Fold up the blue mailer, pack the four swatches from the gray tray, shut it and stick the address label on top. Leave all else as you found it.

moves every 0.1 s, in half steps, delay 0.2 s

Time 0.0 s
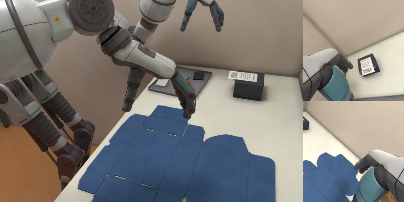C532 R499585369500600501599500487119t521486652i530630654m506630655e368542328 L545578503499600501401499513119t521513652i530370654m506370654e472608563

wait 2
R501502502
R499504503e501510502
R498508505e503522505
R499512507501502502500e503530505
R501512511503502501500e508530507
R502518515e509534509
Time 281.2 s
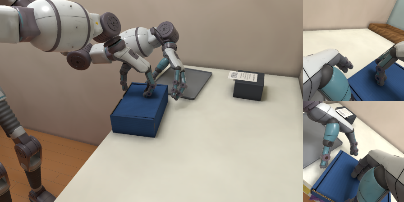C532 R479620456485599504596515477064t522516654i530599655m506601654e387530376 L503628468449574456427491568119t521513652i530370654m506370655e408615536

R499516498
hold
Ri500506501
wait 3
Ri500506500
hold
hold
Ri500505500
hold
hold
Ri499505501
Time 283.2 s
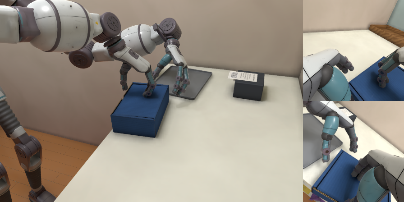C532 R479620456485599504596515478065t522516654i530601655m506600655e387530376 L507623471449574456427491568106t521504653i530380655m506375654e412612536

R522510465499512503500i500503500 L538450536504488477500t500489500i500511500m500511500
R523512462499512503500 L546468525507484471500t500489500i500511500m500511500
R524510464499510503500i500502500e502500504 L552480519508482468500t500489500i500511500m500511500
R519510469499508503500 L553488517507482467500t500490500i500511500m500511500
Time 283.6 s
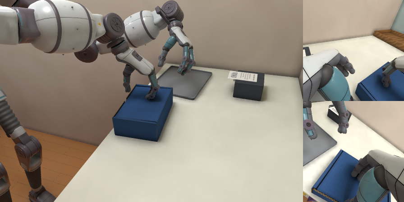C532 R482620452485599505595516473065t522516654i530601655m506600655e386531375 L514610480456578455424495565082t521492653i530391655m506387654e416607541

R513504479499506503500 L554492516507482467500t500491500i500511500m500511500
R505486488500504504500 L553496517507482467500t500492500i500511500m500511500
R499466487501502502500 L552498515507482467500t500492500i500506500m500511500
R491452466507498492500i500499500e474474448 L550502516507482467500t500498500i500505500m500505500
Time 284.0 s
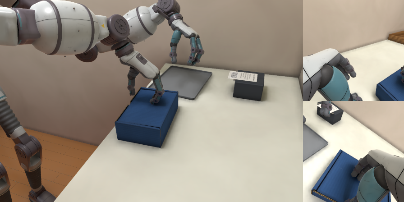C532 R487620444485599506593516466065t522516654i530601654m506600655e386531375 L527605485485588455417513554052t521478653i530407655m506403654e415608543

R480456440512494484500i500497500e448480414 L549502514506482465500t500497500m500505500
R475470418515494478500e429496396 L548504512506480465500t501500500m500501500
R472482413519494476500e418510392 L550506511507480467500t501492499i500506499m500503500
R471490411520492478500e411522396 L551514513507480467500t500499500i500500499m500501500
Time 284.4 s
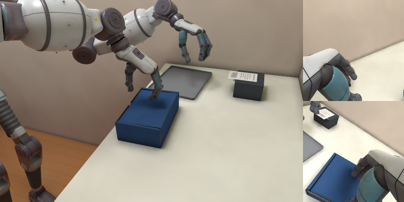C532 R486613440488599509593514467066t522516654i530603655m506600655e381527365 L539605489509591459416529545038t521472653i530414655m506412654e412610543

R474488412519492476500e406524404 L554512516508480466500t500499500i500498500
R475486413519492476500e402524415 L553508517508480466500i500497500
R475488418518492479500e407526428 L548508512507482467500
R477490430514494481500e422522445 L540508510505486472500
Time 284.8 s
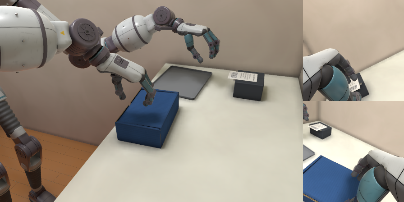C532 R481608419507597522597499474064t522516654i530600655m506600655e362529343 L552606492539586467420550534033t522469653i530416654m506415654e408614539

R484496450511496487500 L529510507505490481500
R495498478506498494500 L515506503503494489500
R500502496
hold
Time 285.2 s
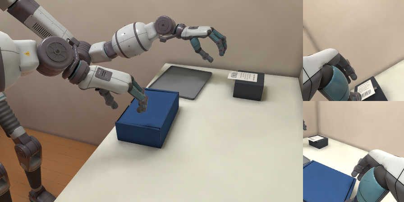C532 R476605405519593533597488478064t522516654i530600655m506600655e346534331 L562606495558577475428563529034t522469653i530415654m506415654e407616535

hold
hold
hold
hold
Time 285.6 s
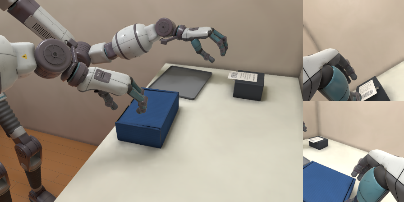C532 R477605405519592534597488478064t522516654i530600655m506600655e345534330 L563607495560577476429564529034t522469653i530415654m506415654e406616535

L498502501
hold
hold
hold
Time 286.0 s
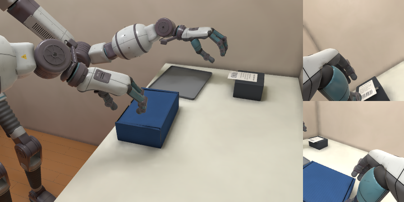C532 R477605404519592534597488478064t522516654i530600655m506600655e345534330 L562607495560577476429564529034t522469653i530415654m506415654e406616535

L503516496497500495500
L509534495495500487500
L511554494490500478500
L512556493488500475500
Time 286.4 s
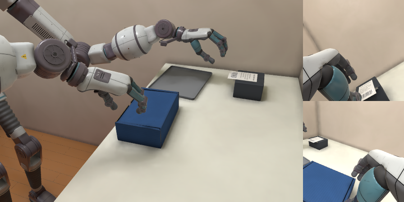C532 R476605404519592534597488478064t522516654i530600655m506600655e345534330 L563609495562575475431567528034t522469653i530415654m506415654e406616535

L511548494490500478500e498490558
L511530496493500483500e511476565
L511524494496500489500e524458580
L510524490497500490500e540436597
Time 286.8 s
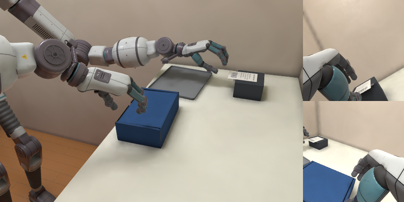C532 R477605404519592534597488478064t522516654i530600655m506600655e345534330 L565618493572563471441578523034t522469653i530415654m506415654e403617543

L511526496495500491500e551420595
L520528498496500493500e554426560
L527522492496502493500
L531512485
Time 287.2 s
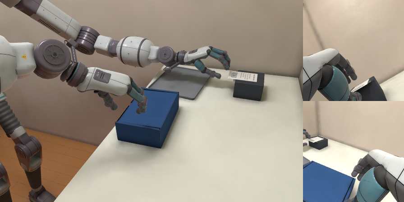C532 R476605404519592534597488478064t522516654i530600655m506600655e345534330 L569624492577555469448583520034t522469653i530415654m506415654e411605561

L529506486
L525502486
L518502492
hold
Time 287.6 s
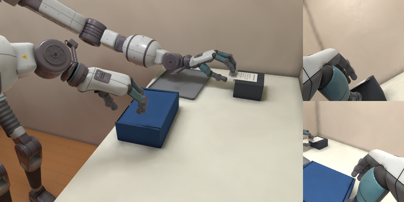C532 R477605404519592534597488478064t522516654i530600655m506600655e345534330 L575626490579553468451585519034t522469653i530415654m506415654e420595561

L502502499
hold
hold
hold
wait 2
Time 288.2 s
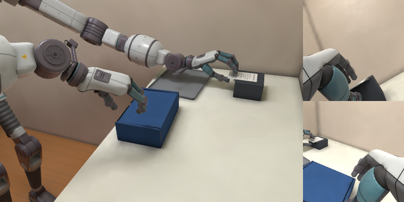C532 R476605404519592534597488478064t522516654i530600655m506600655e345534330 L577626489578553468450585519034t522469653i530415654m506415654e423594559

L501498502
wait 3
Lt500498500m500502500
Lt500495500i500503500m500505500
hold
Lt500496500i500503500m500505500
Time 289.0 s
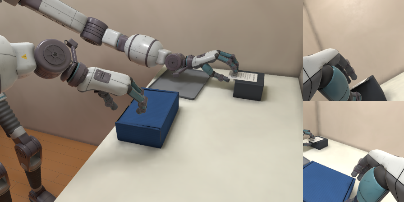C532 R476605404519592534597488478064t522516654i530600655m506600655e345534330 L577626489578553468450585519034t522469653i530415654m506415654e423594559

Lt500496500i500503500m500505500
Lt500496500i500503500m500505500
Lt499496500i500503500m500505500
Lt499496500i500503500m500505500
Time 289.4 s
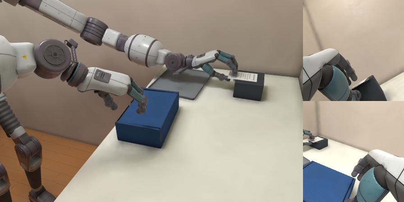C532 R476605404519592534597488478064t522516654i530600655m506600655e345534330 L577626489578553468450585519023t522463653i530419654m506421654e423594559

Lt500496500i500503500m500505500
Lt500496500i500504500m500505500
Lt500496500i500504500m500505500
Lt500496500i500504500m500505500
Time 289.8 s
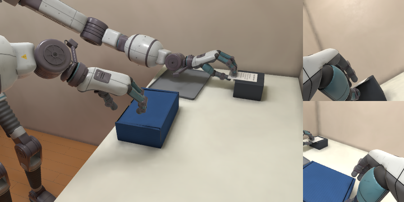C532 R476605404519592534597488478064t522516654i530600655m506600655e345534330 L577626489578553468450585519013t521458653i530422654m506428654e423594559

Lt500496500i500504500m500505500
Lt500501500i500504501m500500499
Li500504500
L502504499t500501500i500505500
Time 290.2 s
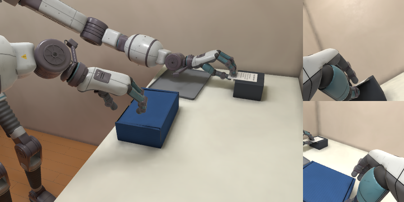C532 R476605404519592534597488478064t522516654i530600655m506600655e345534330 L577626489578553468450585519006t521455654i530427654m506432655e423594559

Lt500498500i500505500
Lt501492498i500504499m500503500
hold
Lt501492498i500504498
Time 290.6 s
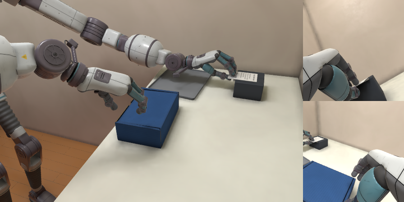C532 R477605404519592534597488478064t522516654i530600655m506600655e345534330 L577626489578553468450585519005t521457654i530432655m506431654e423594559

Lm500504498
Li499505498
Lt500494498i499506498m500505498
Lt501493498
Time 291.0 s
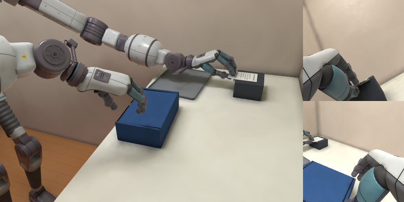C532 R476605404519592534597488478064t522516654i530600655m506600655e345534330 L577626489579553468451585519001t522453653i530432655m506431655e423594559

Lt501492498i500507498
Lt501491497i500508497m501506497
L500504500
L500502500t501490497i500509496m501507497
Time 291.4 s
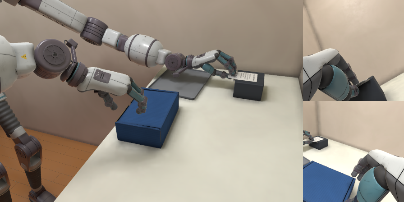C532 R476605404519592534597488478064t522516654i530600655m506600655e345534330 L577626489579553468451585519000t521452653i529432655m505431655e423593559

L500498500t501490497
L502490499t501489496i499510496
L502480499t501489496i499510496m500507497
L504464498t501488496i499510496
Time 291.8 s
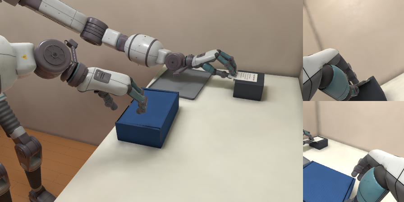C532 R476605404519592534597488478064t522516654i530600655m506600655e345534330 L577625489579553468451585519000t522451652i530433654m506432654e423594559

L502452499501500502500t501488496i500510496
L502452499502500504500i500511496m501507497
L502458499503500505500
L502460495503500505500
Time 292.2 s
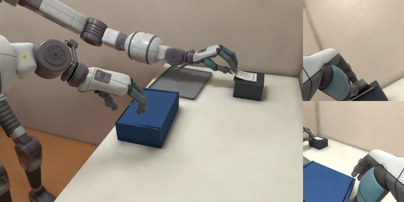C532 R477605404519592534597488478064t522516654i530600655m506600655e345534330 L578619489578554468450584520000t521450652i529434654m506434654e422595559

L503456496503500505500e471564406
L503448501502500508500e478558386
L501444502504498511500e492534399
L502444504505498509500e504510429
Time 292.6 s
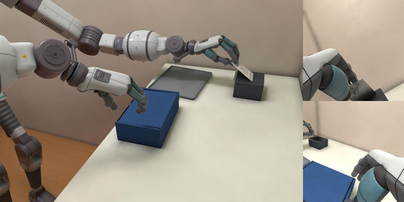C532 R477605404519592534597488478064t522516654i530600655m506600655e345534330 L578609488576558469447582522000t521450652i530434654m506434654e417604548

L504454503504498507500e509498454
L504474503503498505500
hold
hold
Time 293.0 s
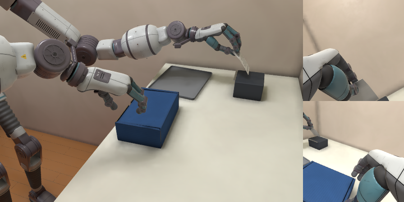C532 R476605404519592534597488478064t522516654i530600655m506600655e345534330 L578598488572564471441577524000t521450652i530434654m506434654e417608532

hold
hold
hold
Rt500502500i500497500m500497500 L484498491500508500500
